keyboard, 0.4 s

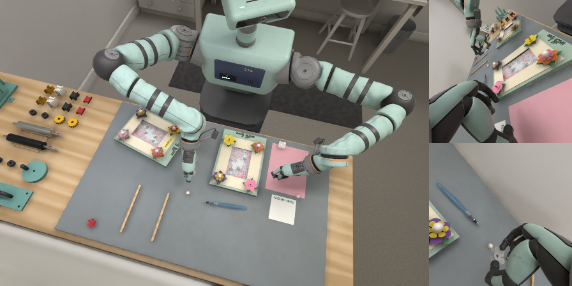R -50 830 323, 0 100 1, -18 1 -98, 13, tips 14 21 91, 15 55 92, 6 36 55. L 278 832 314, 0 100 1, 99 0 14, 29, tips 13 -11 91, 13 -68 92, 5 -37 62. Base. Camera 911, 3 88 47, 100 -4 0

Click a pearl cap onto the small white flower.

R> d116 r1 s16 e3 x13 L> d58 f37 s50 q7
